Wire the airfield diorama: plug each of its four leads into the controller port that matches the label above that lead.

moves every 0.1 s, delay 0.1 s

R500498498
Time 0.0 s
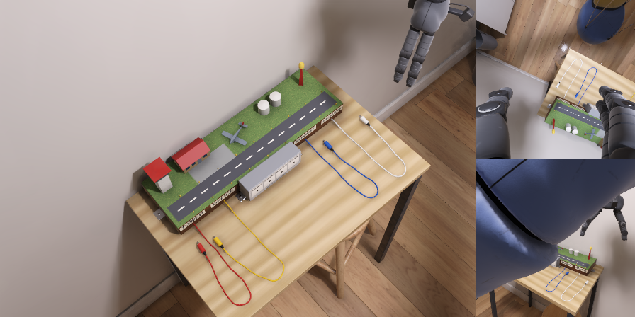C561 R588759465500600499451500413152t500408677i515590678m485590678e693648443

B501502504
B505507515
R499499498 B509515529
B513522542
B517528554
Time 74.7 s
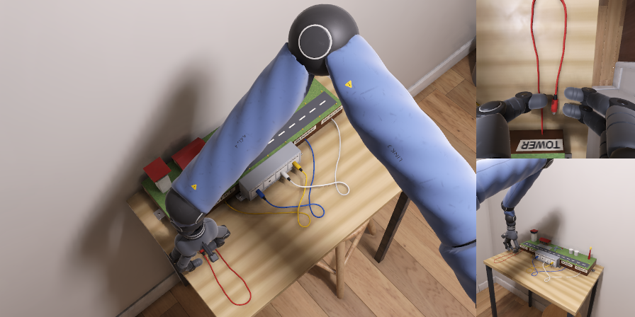C561 R451839372501600500416501446025t500476658i515523660m485523660e524678407

R500501502500501501500
R499502503i500495500
R498503502t500499500i500499500m500499500
R498503502500501500500t500503499i500497499m500497499
R499503502t500499500i500499500m500499500
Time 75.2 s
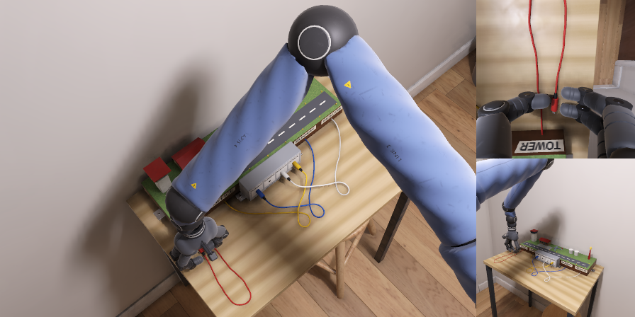C561 R450841373500600500415500447016t500480658i515518660m485518660e523679407

R500503501t500503499i500496499m500497499
R501504499t500499501i500500501m500500501
R501504499t500502499i500498499m500498499
R501504499t500500501i500502501m500501501
R501504499i500501500
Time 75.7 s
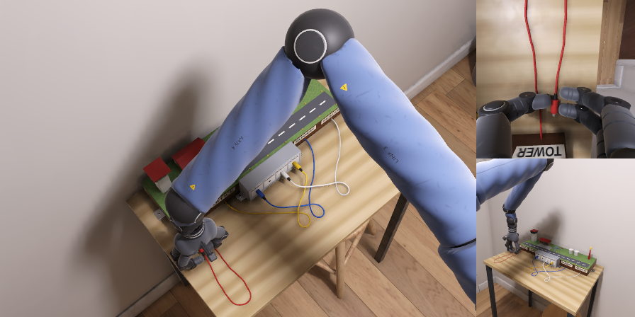C561 R449844374500600500415500447012t500481658i515516659m485516659e522681407

R501504499t500500501
R501504499
R501498499i500501501
hold
hold
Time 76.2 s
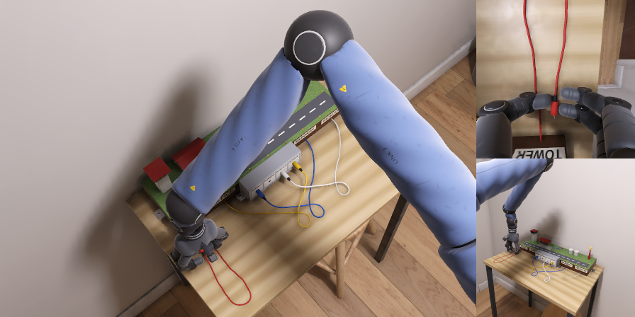C561 R449845374500600500415500447013t500481658i515517660m485517660e522682407

hold
hold
hold
hold
R501496499t500504500i500496500m500496500
R501494499t500505500i500495500m500495500
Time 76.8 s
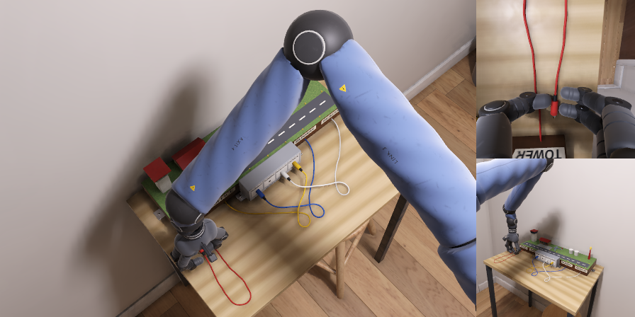C561 R450844374500600500415500447012t500482658i515516660m485516660e522681407

Ri500495500m500495500
Rt500504500i500495500m500495500
Rt500499500i500495500m500499500
Ri500495500
Ri500494499m500500499
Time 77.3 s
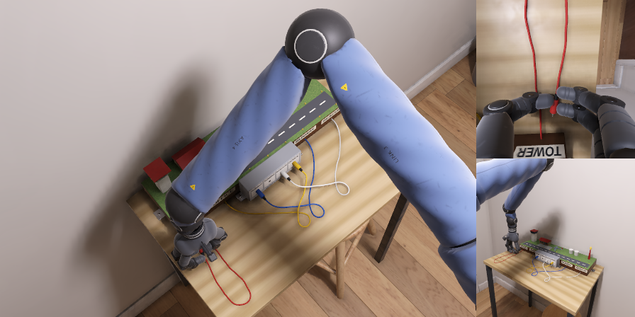C561 R449844374500600500415500447004t500484659i515509661m485513661e523681407

Ri500494499
Ri500498500m500499500
Rt500504498i500498498m500497498
Rm500496499
hold
